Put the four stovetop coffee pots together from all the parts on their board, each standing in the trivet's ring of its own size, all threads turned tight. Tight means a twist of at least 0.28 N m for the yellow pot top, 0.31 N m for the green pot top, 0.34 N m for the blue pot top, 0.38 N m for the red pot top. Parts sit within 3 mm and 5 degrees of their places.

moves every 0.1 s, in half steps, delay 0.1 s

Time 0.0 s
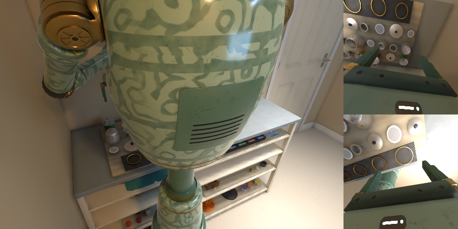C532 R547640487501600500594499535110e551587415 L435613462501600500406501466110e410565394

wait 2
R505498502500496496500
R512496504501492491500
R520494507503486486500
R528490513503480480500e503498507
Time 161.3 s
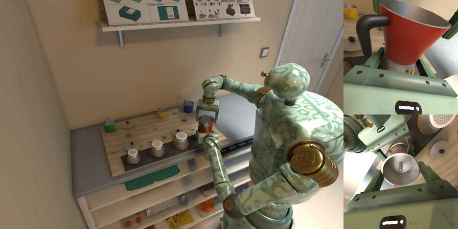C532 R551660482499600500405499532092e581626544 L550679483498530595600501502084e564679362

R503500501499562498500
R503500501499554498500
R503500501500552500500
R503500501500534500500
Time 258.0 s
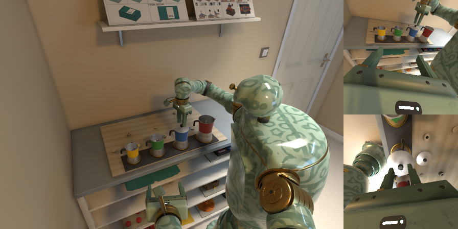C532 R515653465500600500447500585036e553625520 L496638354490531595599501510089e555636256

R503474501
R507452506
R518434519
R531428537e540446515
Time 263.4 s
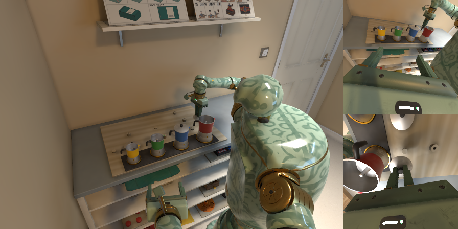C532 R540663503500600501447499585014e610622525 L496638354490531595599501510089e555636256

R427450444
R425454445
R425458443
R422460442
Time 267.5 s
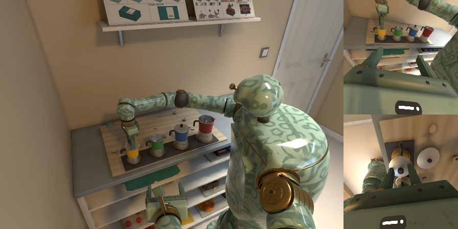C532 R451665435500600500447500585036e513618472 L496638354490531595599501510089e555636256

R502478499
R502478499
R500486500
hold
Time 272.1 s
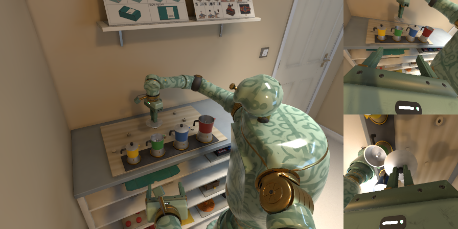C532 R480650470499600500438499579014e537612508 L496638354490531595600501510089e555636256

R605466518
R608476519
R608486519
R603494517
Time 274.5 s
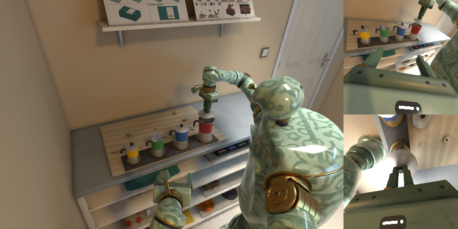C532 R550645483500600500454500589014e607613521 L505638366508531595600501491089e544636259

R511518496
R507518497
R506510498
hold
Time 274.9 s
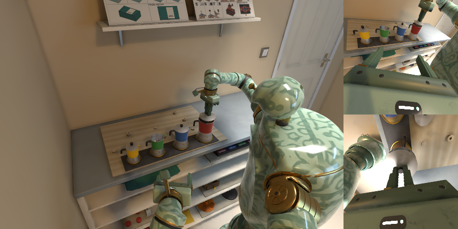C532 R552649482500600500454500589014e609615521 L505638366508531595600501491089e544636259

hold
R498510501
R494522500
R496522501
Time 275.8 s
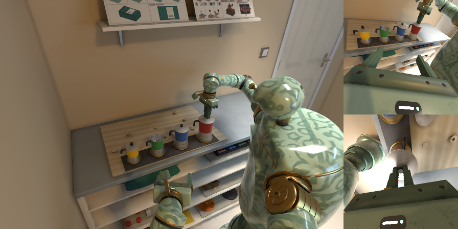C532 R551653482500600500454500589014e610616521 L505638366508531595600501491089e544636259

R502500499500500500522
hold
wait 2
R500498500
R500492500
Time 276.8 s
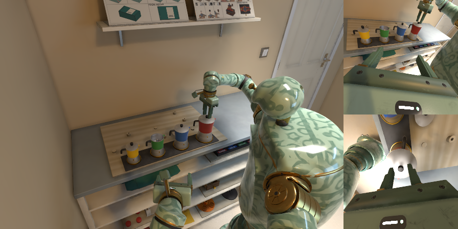C532 R551651482500600500454500589036e609615521 L505638367508531595600501491089e544636259

hold
hold
hold
R500478500
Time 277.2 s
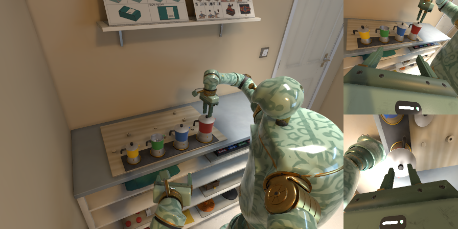C532 R551649482500600500454500589036e609615521 L505638366508531595600501491089e544636259

R493456503500498500500
R469448510502494499500
R445458519502494499500
R428494523500492500500
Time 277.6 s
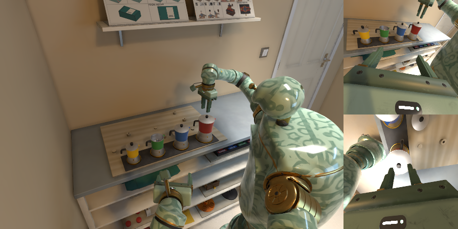C532 R547641484500600500452500588036e605612520 L505638366508531595600501491089e544636259

R420530526500492500500
R425554527501490502500
R430566525501490502500
R438574522501490502500
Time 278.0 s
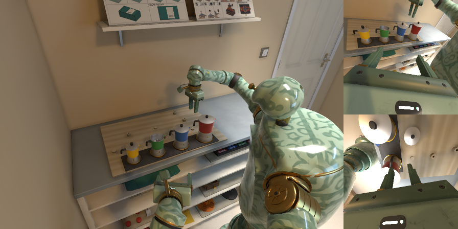C532 R530648489501600500446500584036e594612518 L505638367508531595600501491089e544636259

R443578520501490502500
R447584518501490502500
R453586516501492502500
R460586513501492502500e477532491
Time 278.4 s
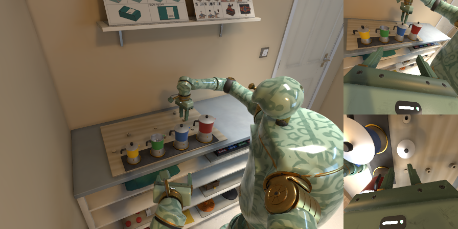C532 R518665493501600500441500580036e586618516 L505638366508531595600501491089e544636259

R468584512501494502500e482530492
R478572509501496502500
R487552505
R494528500499498503500
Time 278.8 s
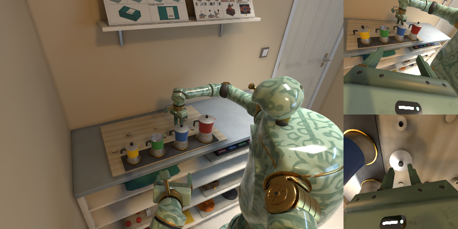C532 R512681495501600501437500578036e581625514 L505638367508531595600501491089e544636259

hold
R502500499
hold
hold
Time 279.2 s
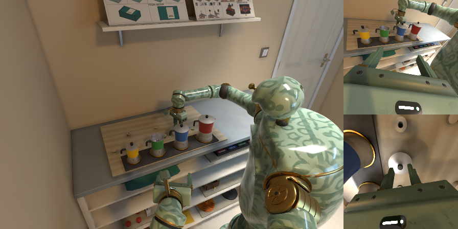C532 R511683495500600500437500578036e581627514 L505638366508531595600501491089e544636259

hold
R504512499
R503522497
R501522497
R501516497
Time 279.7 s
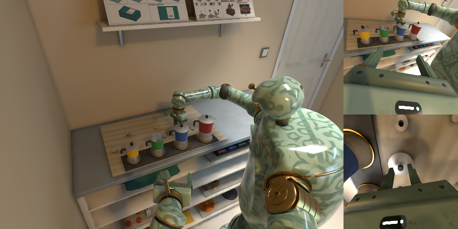C532 R511686495500600500437500578036e581628514 L505638366508531595600501491089e544636259

R502508499
hold
hold
R500500500500500500464
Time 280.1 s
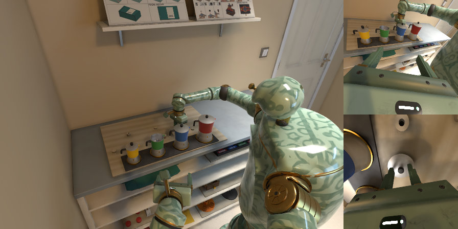C532 R512688495500600500437500578036e581629514 L505638366508531595600501491089e544636259

hold
hold
hold
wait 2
R502474499
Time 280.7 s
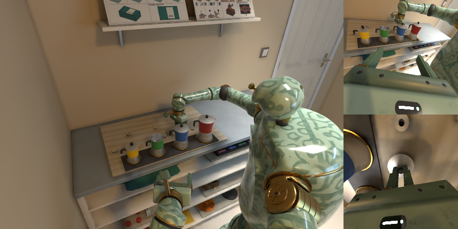C532 R511688495500600500437500578014e581629514 L505638366508531595600501491089e544636259

R500444496
R496418491
R491406486
R485402478
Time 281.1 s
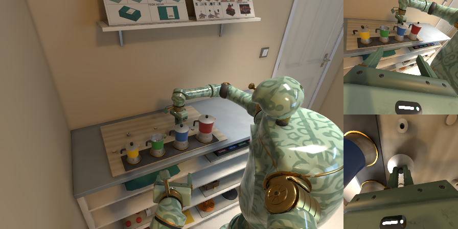C532 R511678494499600500437500578014e581625514 L505638367508531595600501491089e544636259

R482402469
R475406458
R468412450
R462424440
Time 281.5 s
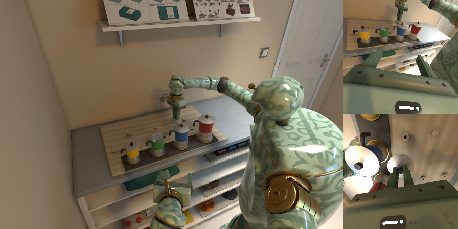C532 R507657488500600500437500578014e574614511 L505638367508531595600501491089e544636259

R456436429
R449454423
R447470417
R446494414
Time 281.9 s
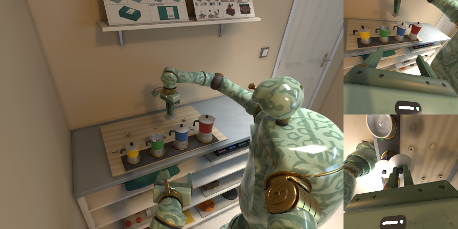C532 R499644475500600500437500578014e562606500 L505638367508531595600501491089e544636259

R447518417
R453544428
R461562442
R475562462
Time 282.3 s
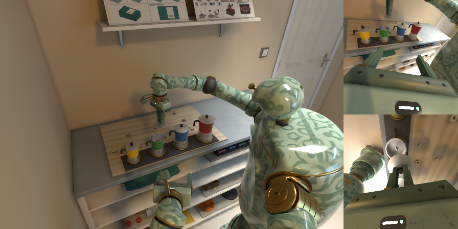C532 R486646455500600500437500578014e549607486 L505638366508531595600501491089e544636259

R488552479
R497530493
hold
hold
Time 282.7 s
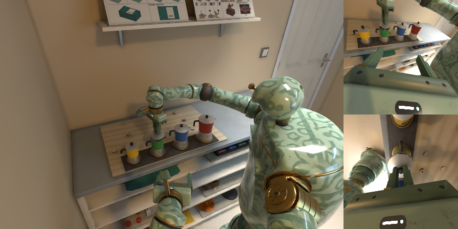C532 R483657449500600500437500578014e546613482 L505638367508531595600501491089e544636259

hold
R499510503
R497520503501500497500
R496520501
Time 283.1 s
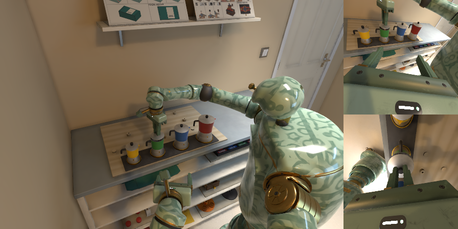C532 R482658449500600500437500578014e546614482 L505638366508531595600501491089e544636259

R500514500500500500500
R502508499
hold
hold
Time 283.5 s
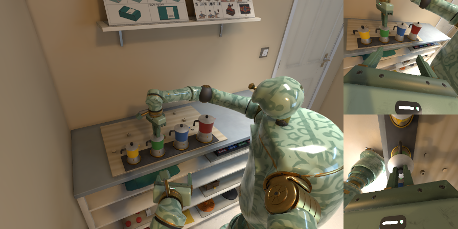C532 R482661450501600500437500578014e546616482 L505638366508531595600501491089e544636259

hold
R502502499500500500522
hold
hold
hold
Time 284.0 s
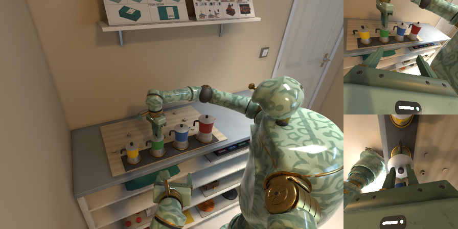C532 R482662449501600500437500578036e546616482 L505638366508531595600501491089e544636259

R501494502
R501484502
R502478499
R502478499
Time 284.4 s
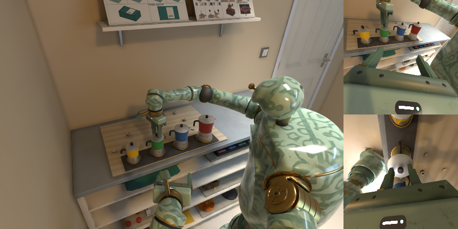C532 R482661450501600500437500578036e546615482 L505638366508531595600501491089e544636259

R500482500
hold
hold
hold
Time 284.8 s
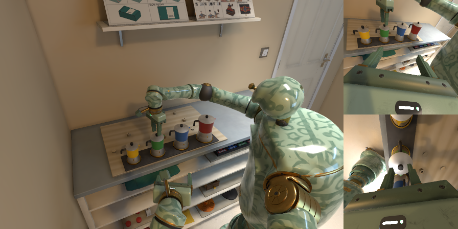C532 R482657450501600500437500578036e546613481 L505638366508531595600501491089e544636259

R506474500500500500506
R514448497500500500540
R533426496
R554420495500500500508
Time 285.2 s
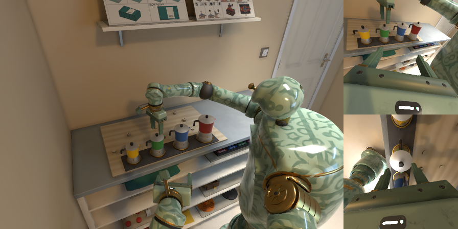C532 R483652449501600500437500578072e546610482 L505638367508531595600501491089e544636259

R571426494
R578440492
R572456492
R555472494
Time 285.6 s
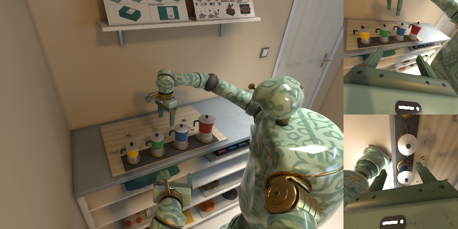C532 R495638448500600500437500578080e553601489 L505638366508531595600501491089e544636259

R531488497
R511498500
R503500501
hold
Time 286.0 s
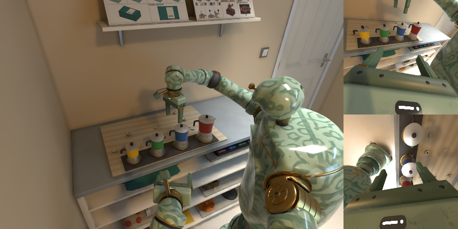C532 R504633447500600500437500578080e556600492 L505638366508531595600501491089e544636259

hold
hold
hold
hold
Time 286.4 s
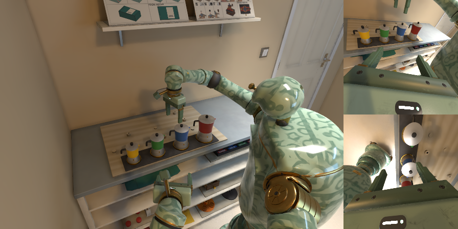C532 R504633448501600500437500578080e556600492 L505638366508531595600501491089e544636259

hold
hold
hold
hold
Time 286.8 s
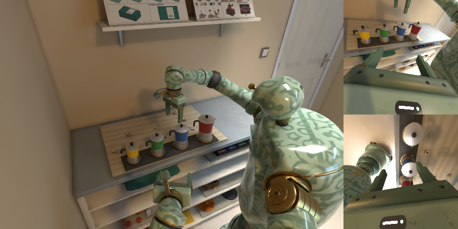C532 R504633448501600500437500578080e556600492 L505638366508531595600501491089e544636259

done
